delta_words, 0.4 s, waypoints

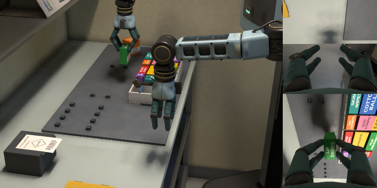R -62 644 1708, -1 100 1, 98 1 -18, 26, tips 19 -21 131, 19 22 131, -19 21 131, -19 -21 131. L 67 676 1185, 0 100 0, 22 0 98, 49, tips 19 33 131, 19 -32 131, -19 -32 131, -19 32 131. Base. Camera 810, 0 45 89, 100 0 0

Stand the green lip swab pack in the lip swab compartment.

R right 45 down 5 near 150 cw 1 close 15t500504499i500493498m500494498r500506498 L near 1 close 1t500500500i500500500m500500500r500500500 B500500500
